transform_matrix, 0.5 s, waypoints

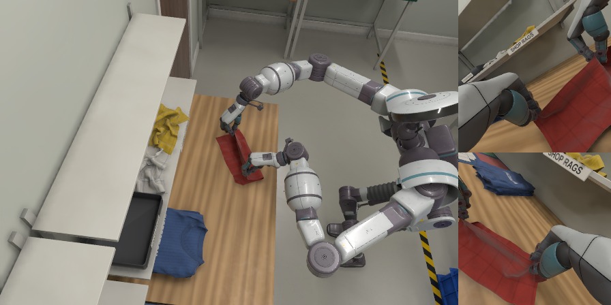R 863 -157 870, -11 2 -99, 86 50 -8, 0, tips 19 50 154, 33 61 155, 6 62 155. L 764 63 868, 38 6 -92, -91 -15 -38, 0, tips 16 -54 152, 30 -61 154, 6 -65 156. Base. Camera 852 932 2194, 1 -59 -81, -99 -10 7
right matrix: -0.499 0.860 -0.108 0.863 0.864 0.504 0.019 -0.157 0.070 -0.084 -0.994 0.870; gripper: 0.000; thumb: 0.019 0.050 0.154; index: 0.033 0.061 0.155; middle: 0.006 0.062 0.155
left matrix: 0.164 -0.912 0.376 0.764 -0.986 -0.152 0.061 0.063 0.001 -0.381 -0.925 0.868; gripper: 0.000; thumb: 0.016 -0.054 0.152; index: 0.030 -0.061 0.154; middle: 0.006 -0.065 0.156
base: 0.000 0.000 0.000

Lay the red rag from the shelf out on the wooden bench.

right matrix: -0.494 0.853 -0.169 0.879 0.867 0.497 -0.025 -0.150 0.063 -0.159 -0.985 0.849; thumb: 0.024 0.078 0.143; index: 0.029 0.044 0.147; middle: 0.007 0.052 0.150
left matrix: 0.188 -0.963 0.191 0.780 -0.982 -0.184 0.038 0.071 -0.002 -0.195 -0.981 0.849; thumb: 0.024 -0.077 0.143; index: 0.029 -0.044 0.147; middle: 0.007 -0.053 0.150
